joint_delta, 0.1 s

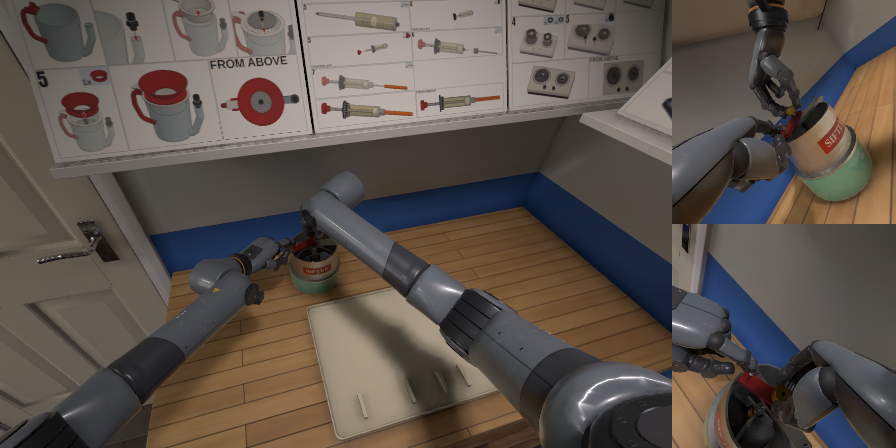R joints 41 24 -28 71 30 -61 17, 741 -175 174, 0 2 -100, 98 22 0, 17, tips 16 31 123, 25 65 124, 6 64 124, -13 41 61. L joints 46 16 -56 59 52 -13 -4, 722 -72 119, 32 -34 -89, -61 64 -46, 0, tips 35 -77 94, 30 -110 120, 6 -40 65, -13 -37 60. Torso joints 838. Base. Camera 146 -28 743, 71 -25 -66, -33 -94 0

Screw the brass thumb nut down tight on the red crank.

R502440495471297431789485t502514496i500494498m500493497r500500498 L508495491483510492496500t500500500i499513504m500500500r500500500 B500500500
